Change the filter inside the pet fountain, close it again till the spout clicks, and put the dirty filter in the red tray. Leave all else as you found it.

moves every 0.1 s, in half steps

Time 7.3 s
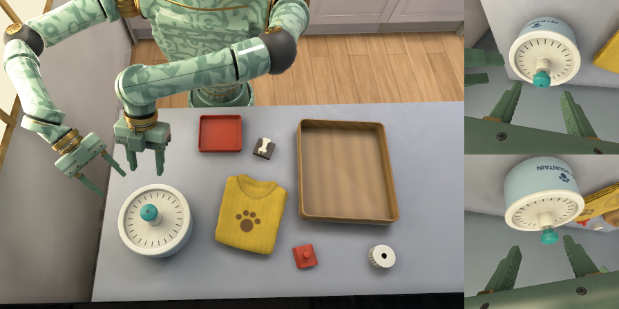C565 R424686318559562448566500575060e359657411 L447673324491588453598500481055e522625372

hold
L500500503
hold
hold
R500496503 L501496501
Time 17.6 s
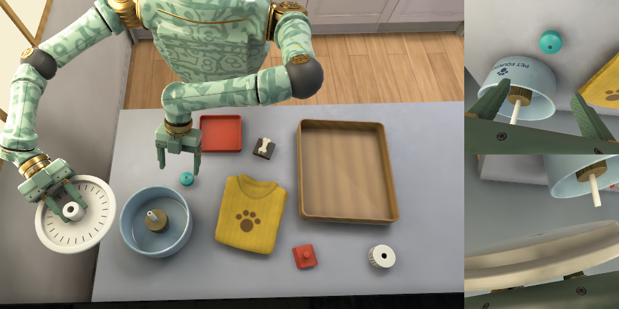C565 R405685299564534431574500568038e359676408 L460699334490588453598500481086e537637365

L451464424
L447490417
L457502430
L468504449
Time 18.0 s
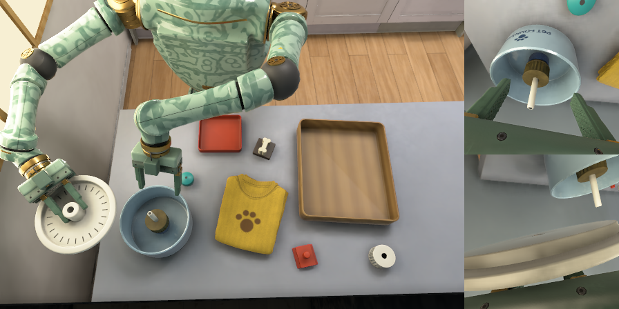C565 R405685299563534431574500568038e359676408 L450695318491588454598500481086e524640365

L484504473
L494502492
hold
hold
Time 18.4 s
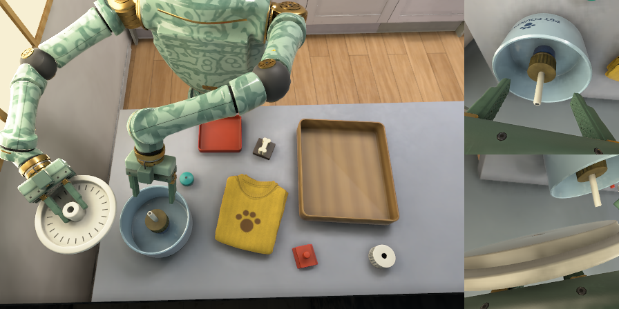C565 R405685299564534431574500568038e359676408 L447695314490588453598500481086e521641365

L500518492
L497538480
L494556472
L494566466
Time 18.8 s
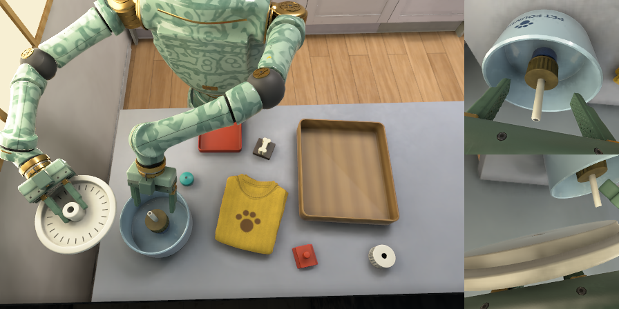C565 R405685299563534431574500568038e359676408 L447703310491588453598500481086e518647364

L494564466
L494554472
L497538480
L498522490
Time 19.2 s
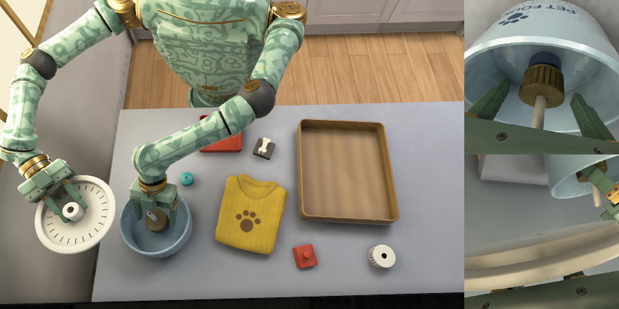C565 R405685299563534431574500568038e359676408 L445715303491588453598500481086e514656364

hold
L500500500
hold
L501498501500500500471
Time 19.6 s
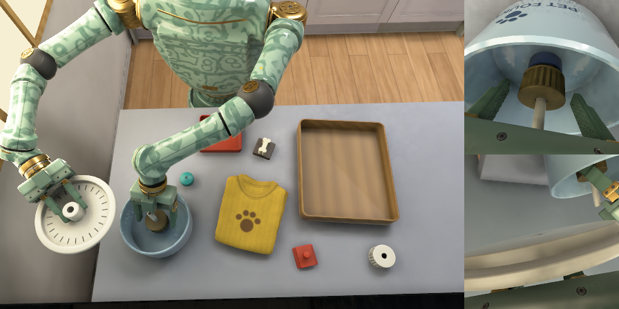C565 R405685299564534431574500568038e359676408 L445717303490588453598500481080e513657364

L500498503
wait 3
L501498501500500500497
hold
L501498501500500500497
hold
L500486500
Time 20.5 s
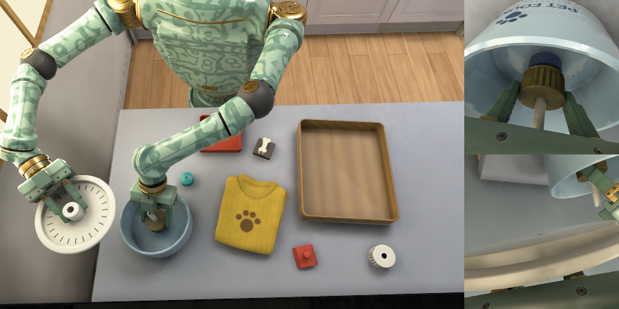C565 R405685299564534431574500568038e359676408 L445717303490588453598500481059e513657364

L500466500
L500444503
L500424503
L501414501
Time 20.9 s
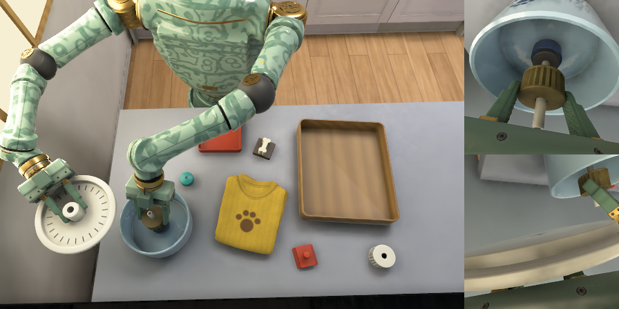C565 R405685299564534431574500568038e359676408 L445705303490588453598500481059e513651365

L501412501
L503416508500496500500e497466511
L509426523500492500500e504460510
L522450546500484500500e523454505
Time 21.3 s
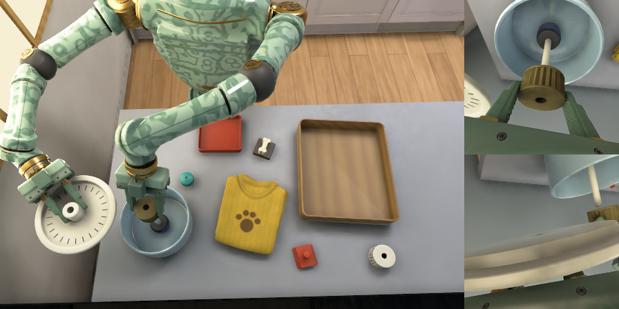C565 R405685299564534431574500568038e359676408 L446688305492588453599500483059e513642367

L533478575499472499500
L541496593500466500500
L545504600500464500500
L545506600500462500500
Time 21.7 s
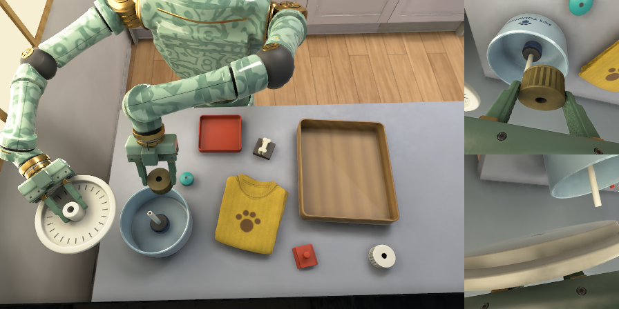C565 R405685299564534431574500568038e359676408 L454685323503587452600500507059e523632369

L545506600503462500500
L543508601503462500500
L543512599501462499500
L542520597501462499500
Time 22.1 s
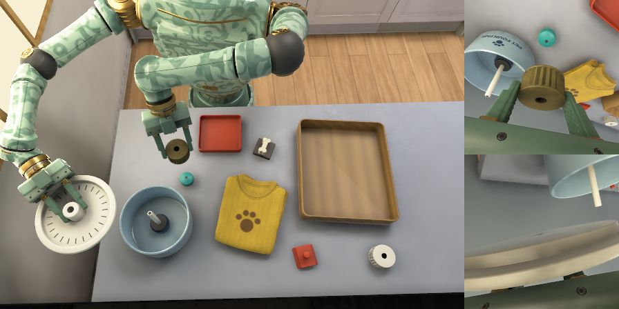C565 R405685299564534431574500568038e359676408 L464687345517588455594500535059e526625372

L539528594501464501500e501502499
L539538594501464501500e496514493
L539546592501462499500e487520490
L536550589501462499500
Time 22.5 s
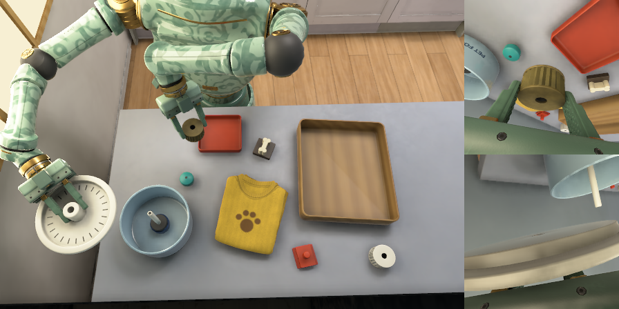C565 R405685299564534431574500568038e359676408 L471694363527588460583501556059e525627371

L535554587501464501500
L532550576501468501500
L522536555501476499500
L513522535501486499500
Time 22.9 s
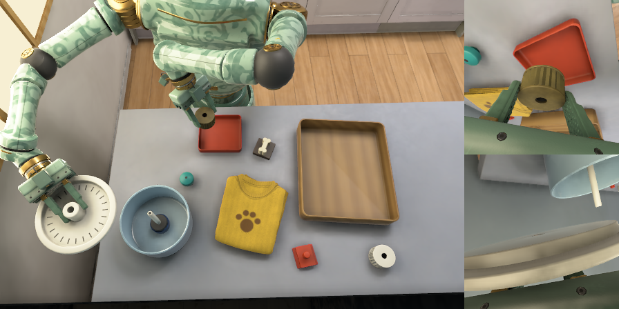C565 R405685299564534431574500568038e359676408 L479705381537588469565500576059e521634368

hold
L501502504
hold
hold
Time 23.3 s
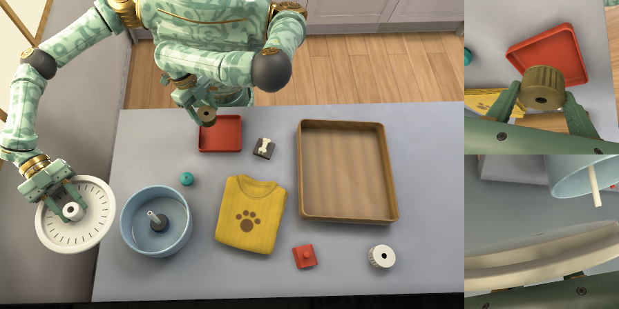C565 R405685299564534431574500568038e359676408 L480706382537588470563500578059e521635368

L513512496
L527526487
L539540480
L545552477
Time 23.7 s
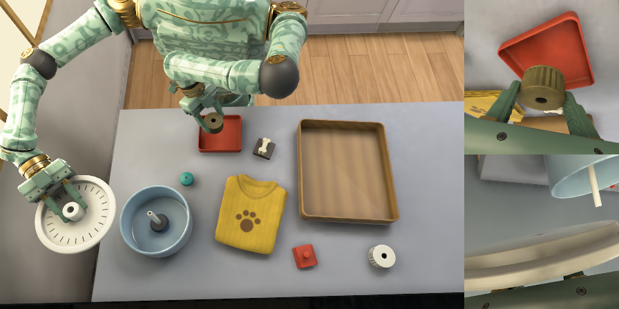C565 R405685299564534431574500568038e359676408 L486714379537588470563500577059e525638365

L532556484
L514554494
L504542499e496536490
L501528501
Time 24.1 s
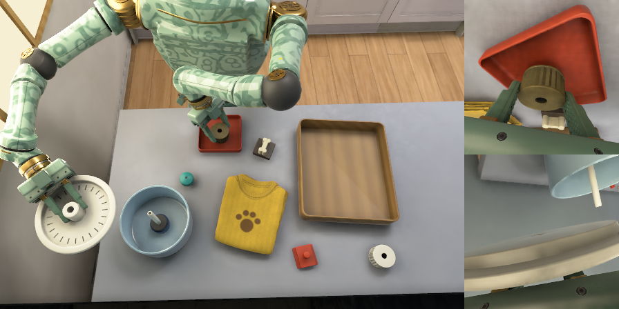C565 R405685299564534431574500568038e359676408 L489724377538588470563500578059e527646362

L501518501
L500514503
hold
hold
hold
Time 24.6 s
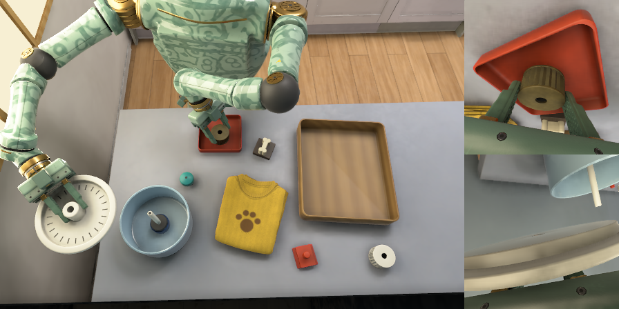C565 R405685299564534431574500568038e359676408 L489726377537588470563500577059e527648362

hold
L501498501
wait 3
L500500500500500500532
hold
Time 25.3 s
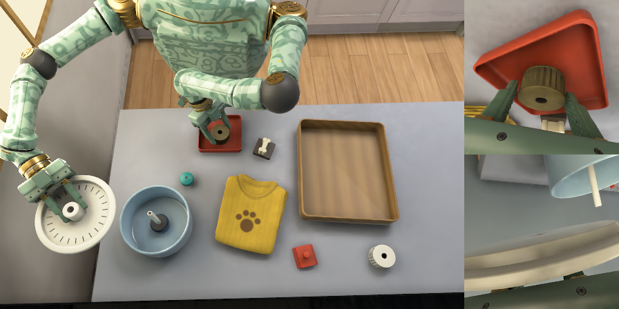C565 R405685299564534431574500568038e359676408 L489727377537588470563500577081e527648362

hold
L500498503
L500496503
L496484504
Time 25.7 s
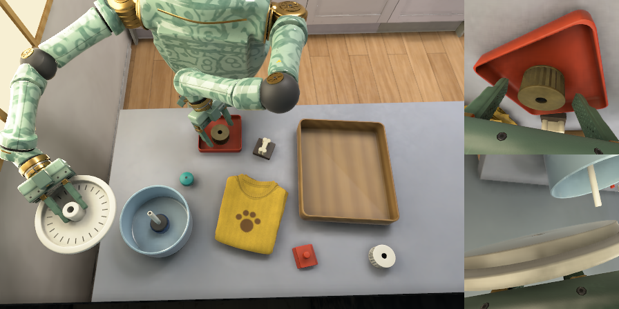C565 R405685299564534431574500568038e359676408 L489726377537588470563500577091e527648362

L493466507
L487440510
L486418511
L513424493500500500500
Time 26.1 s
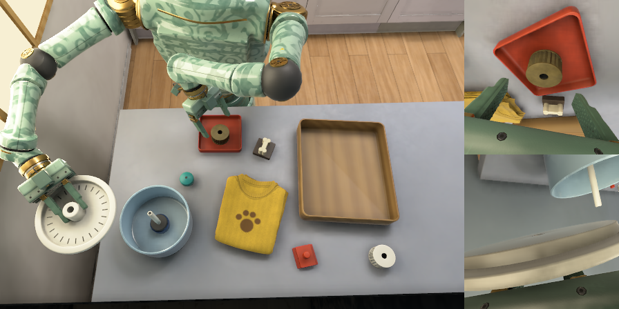C565 R405685299564534431574500568038e359676408 L487712379537588469564500577091e527640365

L546448464500504500500
L570472446500506500500
L579490437500506500500e600494506
L579498437500506500500e602500510
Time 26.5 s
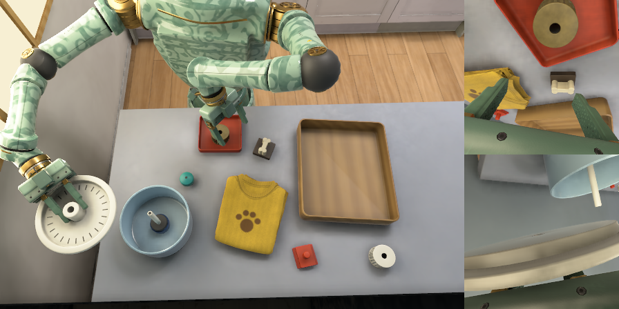C565 R405685299563534431574500568038e359676408 L502707366535588468567500575091e546634367

L580502436500506500500
L580500436499506499500
L580500436499506499500
L580500436499506499500
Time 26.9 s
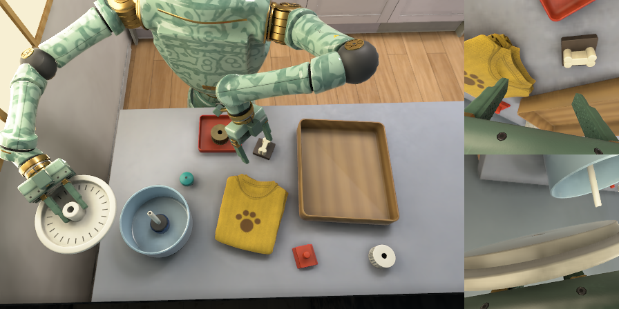C565 R405685299564534431574500568038e359676408 L519707351534588467570500571091e567634372

L580502436499506499500
L581502434499506499500
L580500436499506499500
L580500436500506500500
